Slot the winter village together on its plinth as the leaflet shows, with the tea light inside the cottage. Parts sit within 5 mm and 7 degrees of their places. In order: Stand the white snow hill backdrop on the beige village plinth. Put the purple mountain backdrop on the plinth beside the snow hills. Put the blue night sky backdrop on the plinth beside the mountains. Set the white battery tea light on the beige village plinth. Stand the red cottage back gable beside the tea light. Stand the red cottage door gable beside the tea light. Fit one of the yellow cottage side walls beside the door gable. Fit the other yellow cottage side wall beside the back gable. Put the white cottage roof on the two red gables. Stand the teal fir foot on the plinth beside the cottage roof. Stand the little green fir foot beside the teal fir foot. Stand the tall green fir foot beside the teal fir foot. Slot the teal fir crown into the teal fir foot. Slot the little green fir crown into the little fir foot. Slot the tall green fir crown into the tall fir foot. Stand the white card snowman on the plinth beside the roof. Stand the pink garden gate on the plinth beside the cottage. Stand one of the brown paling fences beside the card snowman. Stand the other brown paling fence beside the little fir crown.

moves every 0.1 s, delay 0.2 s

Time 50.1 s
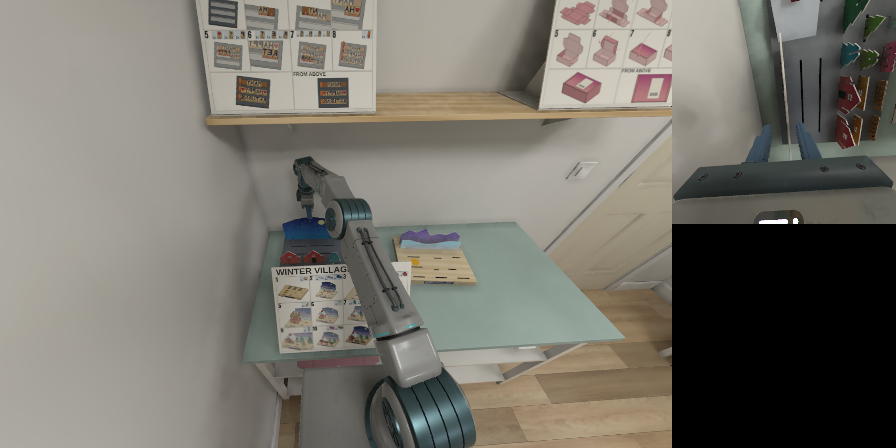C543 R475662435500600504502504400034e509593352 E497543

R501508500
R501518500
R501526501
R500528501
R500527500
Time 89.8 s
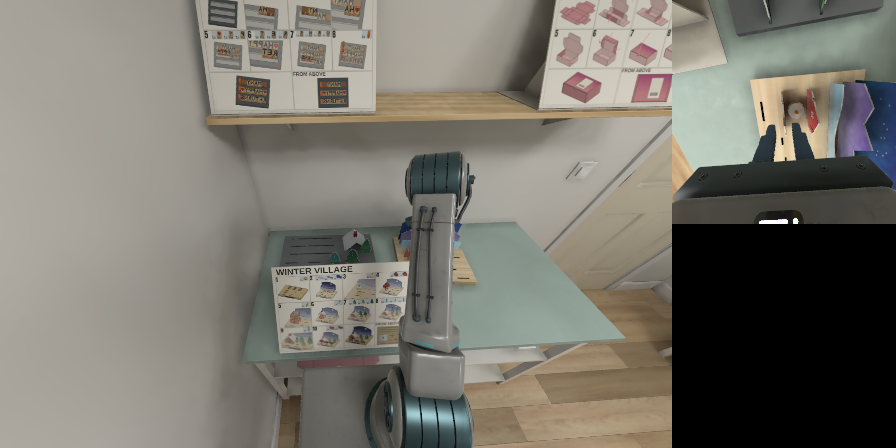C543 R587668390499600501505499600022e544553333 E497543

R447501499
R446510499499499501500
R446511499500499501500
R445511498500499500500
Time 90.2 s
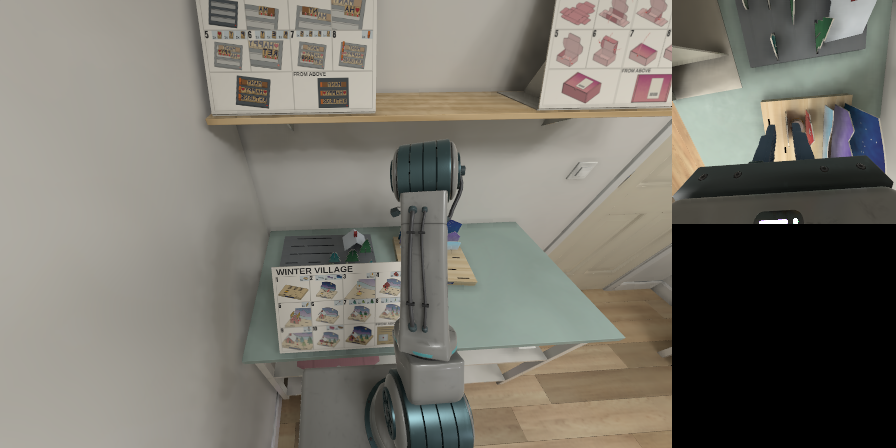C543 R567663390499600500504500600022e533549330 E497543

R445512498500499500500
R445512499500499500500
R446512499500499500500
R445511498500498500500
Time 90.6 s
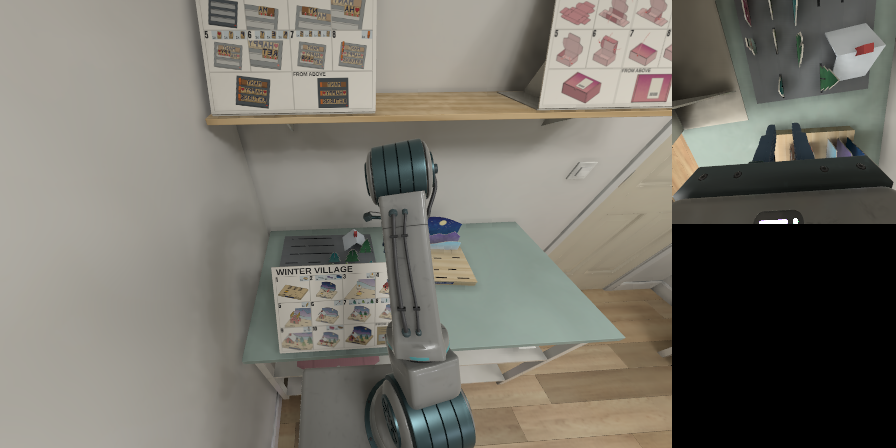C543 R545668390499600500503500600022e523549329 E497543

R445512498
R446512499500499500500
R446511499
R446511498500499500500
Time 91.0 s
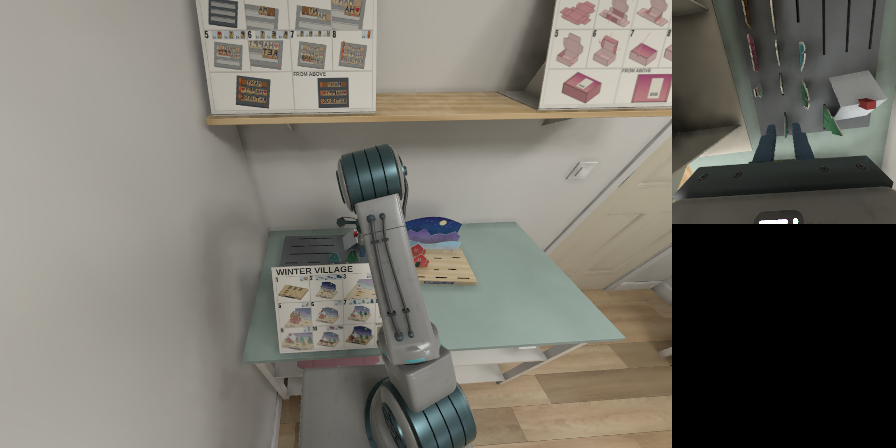C543 R522673389499600500501500600022e511552328 E497543

R445511498
R445512498500499500500
R446512499500499500500
R451517498
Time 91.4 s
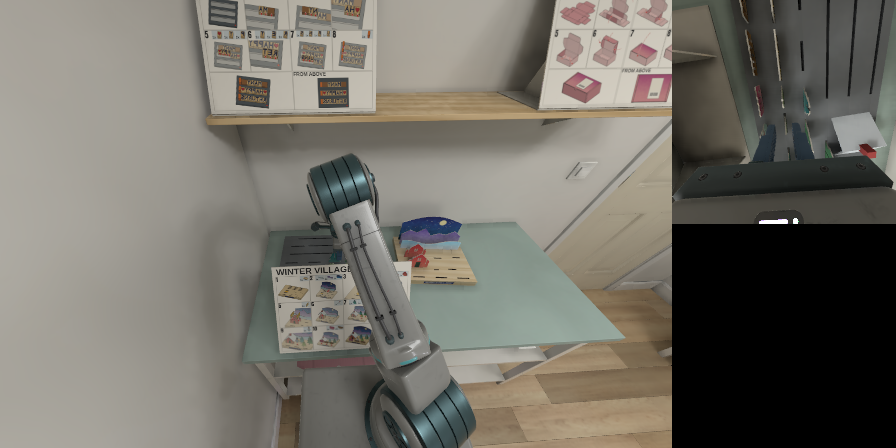C543 R500678389499600500500500600022e499557327 E497543

R459521499500499500500
R475523500
R490520500
R499512500
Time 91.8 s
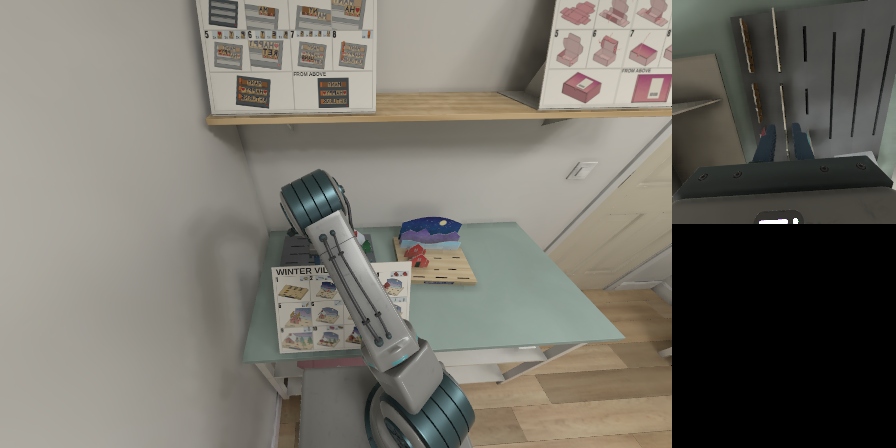C543 R481685389500600500498500600022e489565327 E497543

R501504500
hold
hold
hold
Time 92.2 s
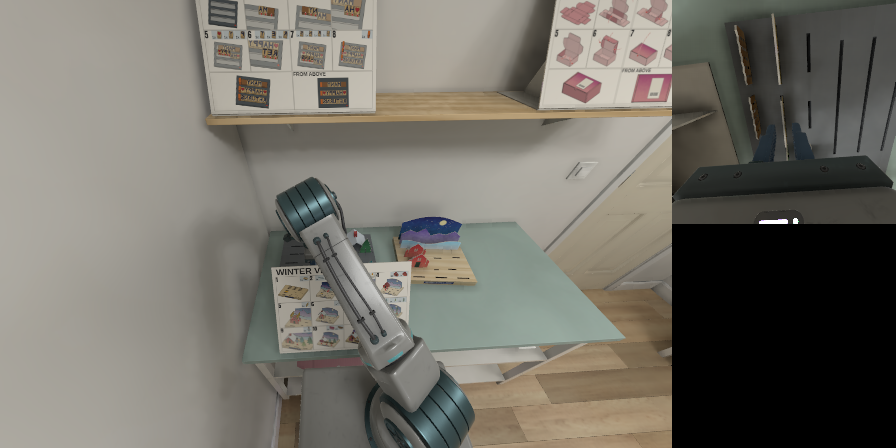C543 R480689389500600500498500600022e489567328 E497543

R500500500
R500502500
R500509500
R500516500
R500519500
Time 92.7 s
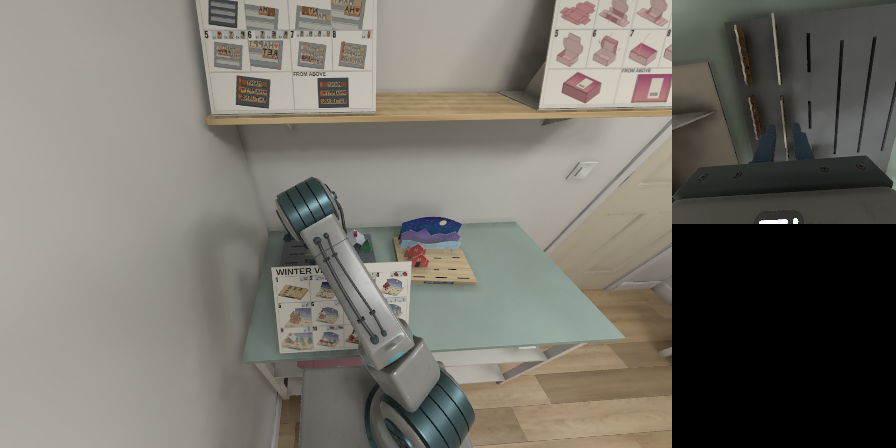C543 R480690389500600500498500600022e489567329 E497543

R500516500
R500509500
hold
R500500499
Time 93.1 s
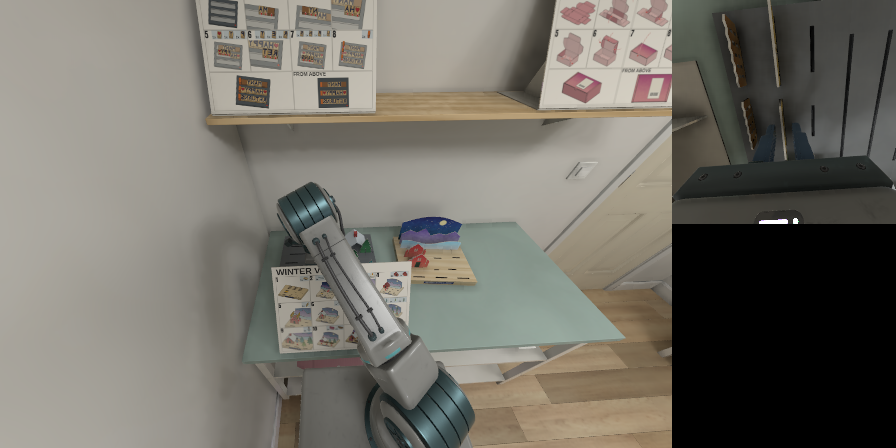C543 R480697389500600500498500600022e488572331 E497543

hold
R500500499500500500478
R500500500
hold
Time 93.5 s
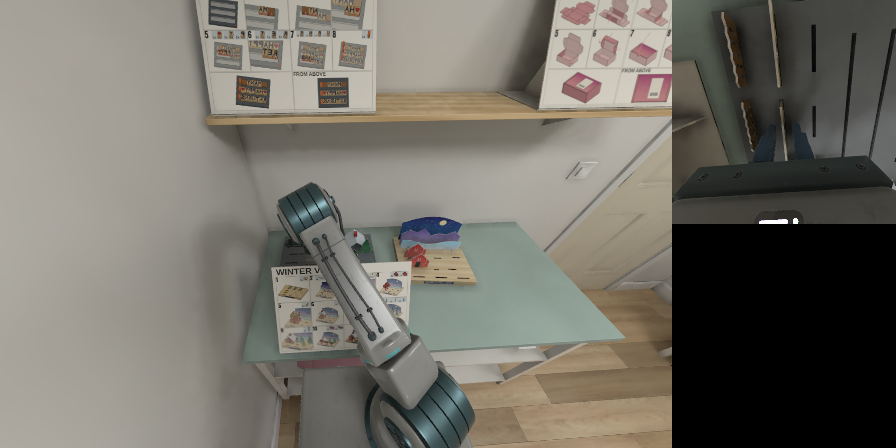C543 R480697389500600500498500600011e488571331 E497543

hold
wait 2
R500489500
R501477500
R502462500
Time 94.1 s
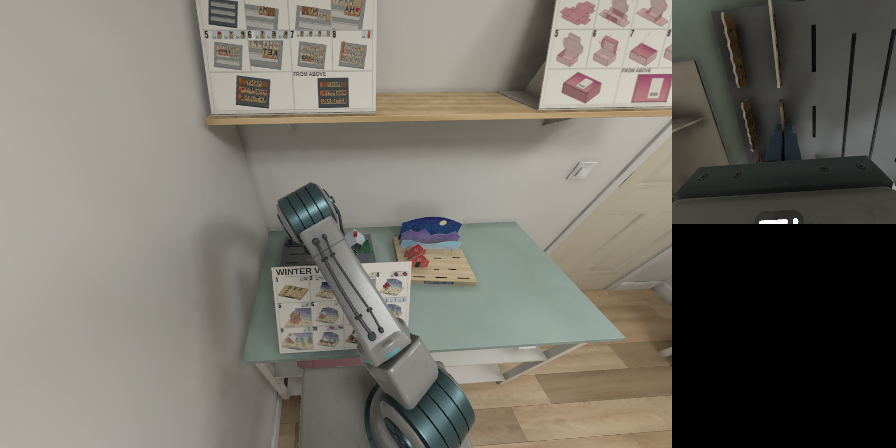C543 R480697389500600500498500600001e488571331 E497543

R506454500500499500500
R516453502500496500500
R529459502500492500500
R543472504500485500500e526479497
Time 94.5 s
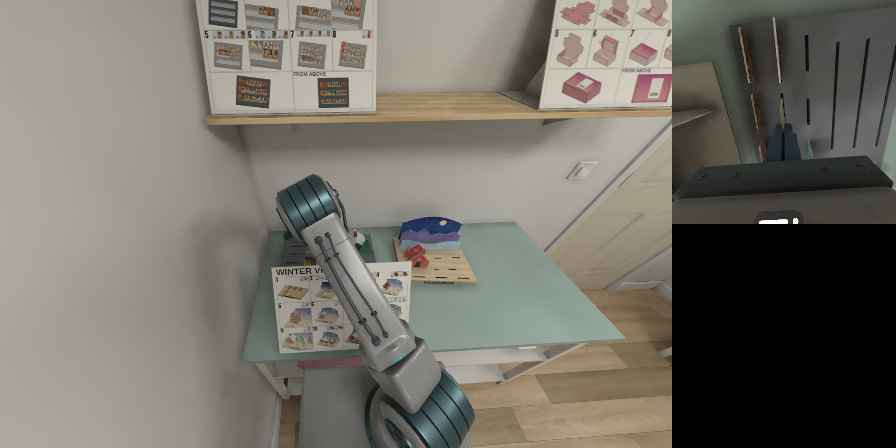C543 R481681389499600500497500600001e492560325 E497543

R551484504500479500500
R554493504499478499500
R555496505499479499500
R555496505500479500500
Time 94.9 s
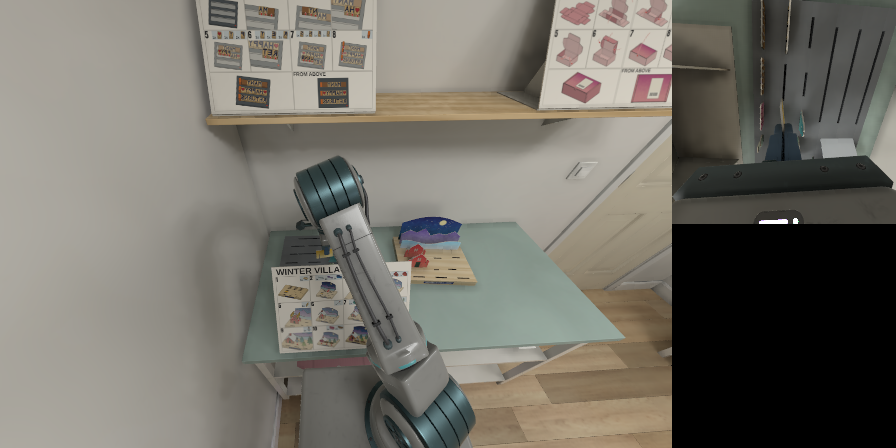C543 R499671390499600500474500597001e504552325 E497543

R556496504500479500500
R556496504500480500500
R556497505500480500500
R555497505500480500500
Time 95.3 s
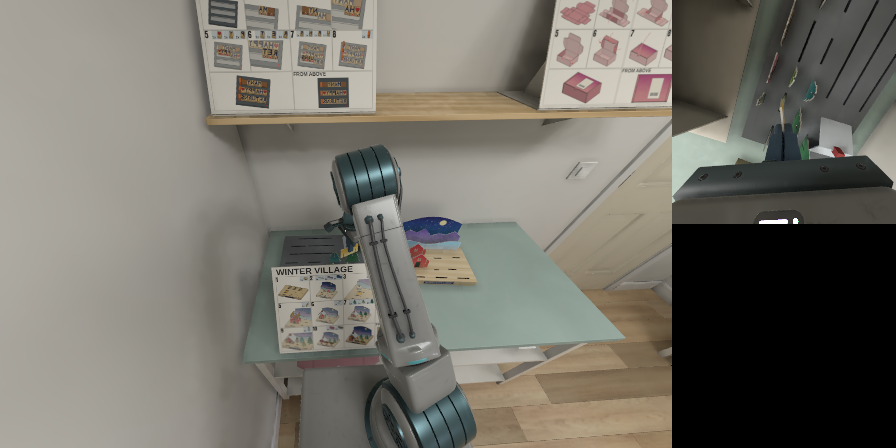C543 R522669392500600500447500585001e518550328 E497543

R556496505500480500500
R555496504500480500500
R555496504500479499500
R555496504500479499500
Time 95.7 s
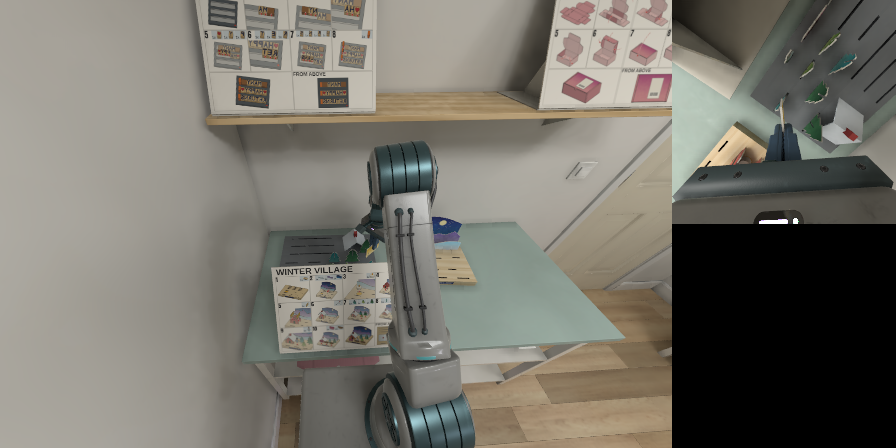C543 R545668393499600499425500566001e533549330 E497543

R556496505499480500500
R556496505499480500500
R556497505500480500500
R555496504500480500500
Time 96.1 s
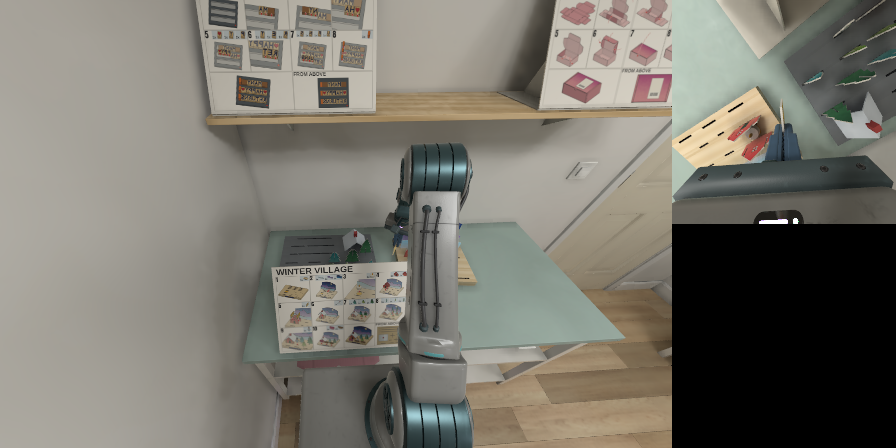C543 R568666395500600499409500542001e547552332 E497543

R554498503500480500500
R546507504500483500500
R535518503500487500500
R519523502500492499500
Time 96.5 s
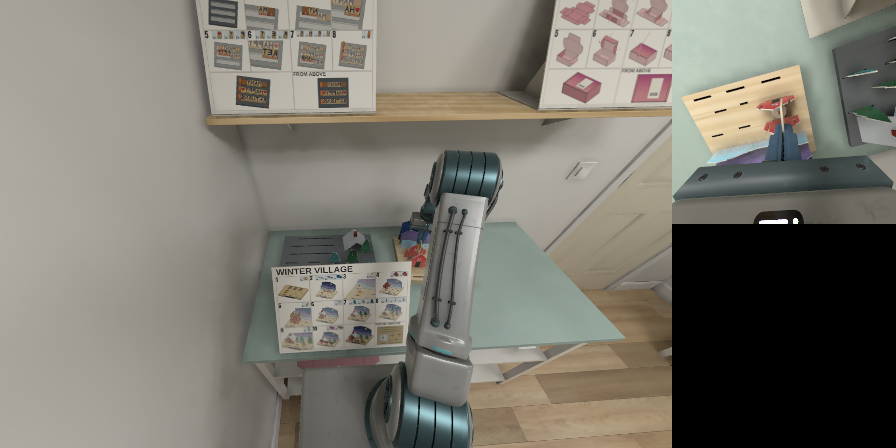C543 R590665396500600498401500515001e560556332 E497543

R507521501
R500513500
hold
hold
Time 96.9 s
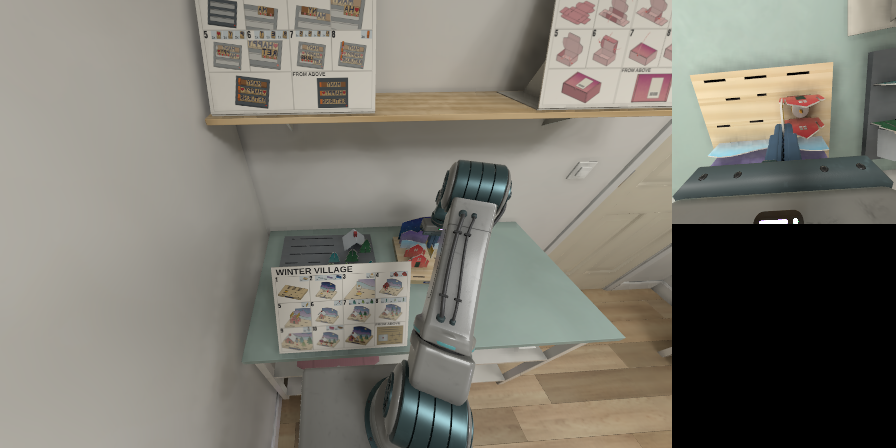C543 R597674397501600498400501505001e565561335 E497543

hold
hold
R498502501
R497505502
R497507502
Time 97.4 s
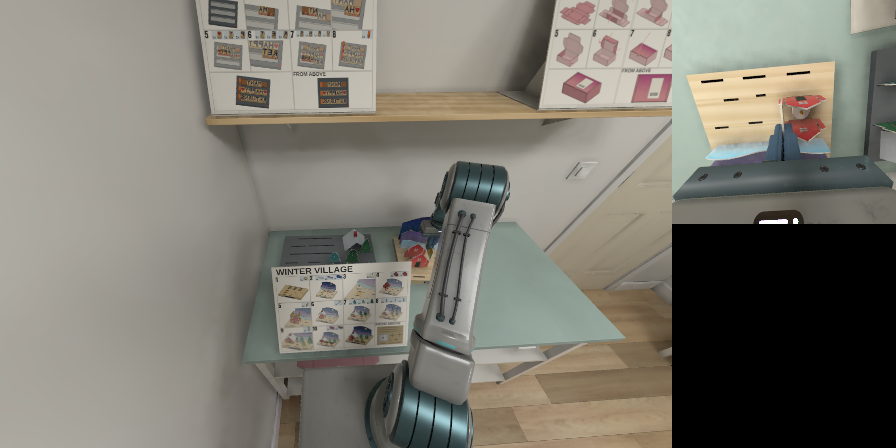C543 R597674397501600498400501505001e564562336 E497543

R499507501
R500507500
R500508500
R500511500500500501500
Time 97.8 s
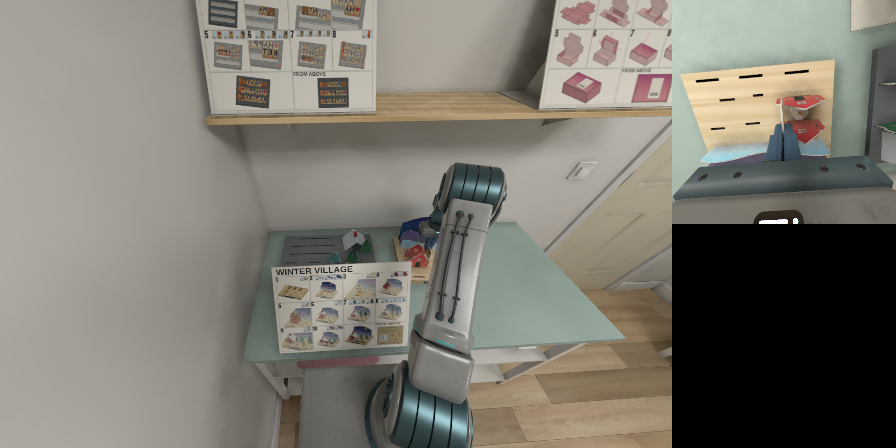C543 R596677397501600498400501505001e564563337 E497543

R500512500
R500511499
R500510500
R500509500
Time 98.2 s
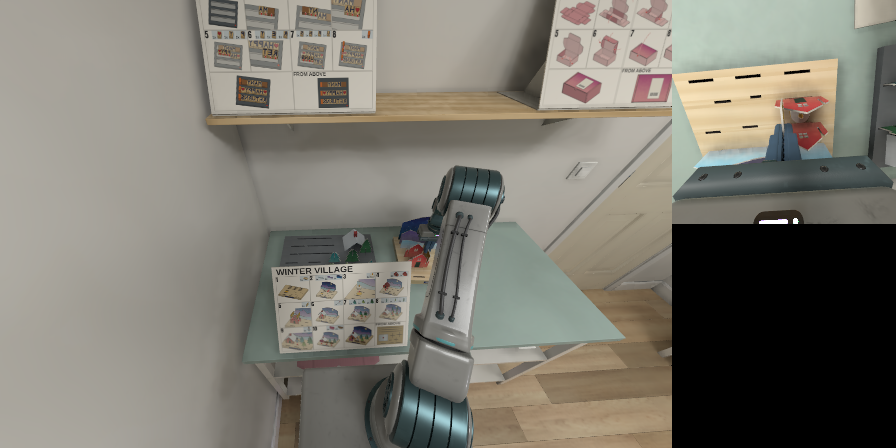C543 R596682397500600498400500505001e565566338 E497543

R500509500
R500508500
R500507500
R500505500
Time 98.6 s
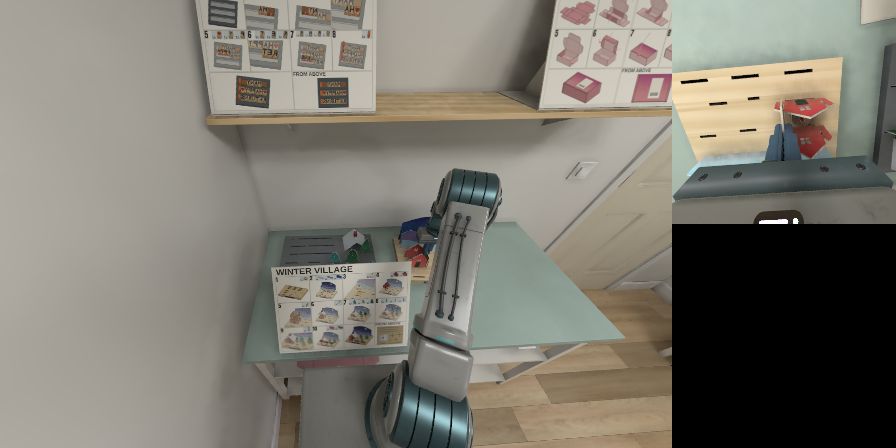C543 R596685397500600498400500505001e566568340 E497543

hold
hold
hold
R500505500
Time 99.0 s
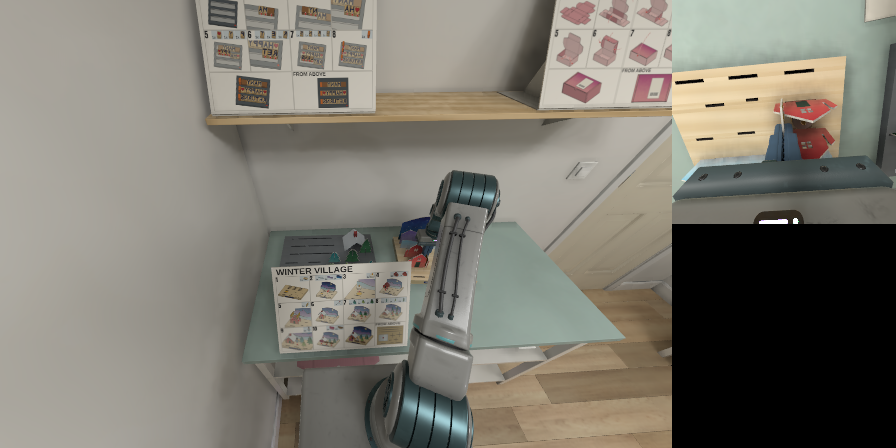C543 R596687397500600498400500505001e566569340 E497543

R500510500
R500512500
R501509500
R500505500
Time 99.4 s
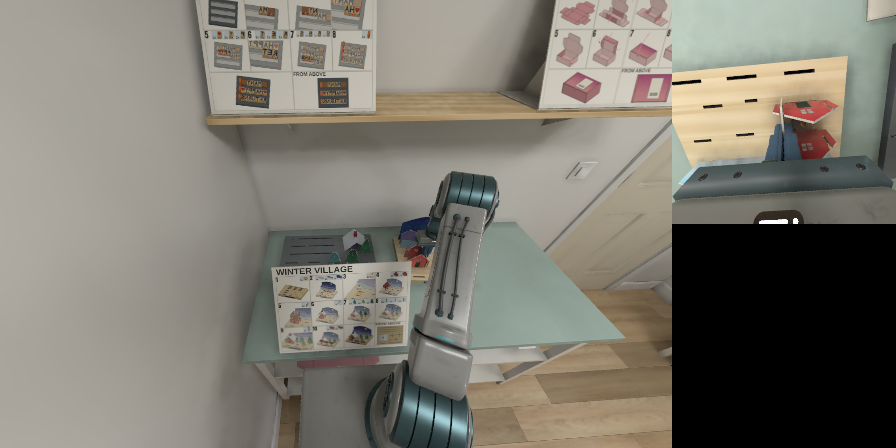C543 R596690397500600498400500505001e567571341 E497543

hold
hold
R500502500500500500521
hold
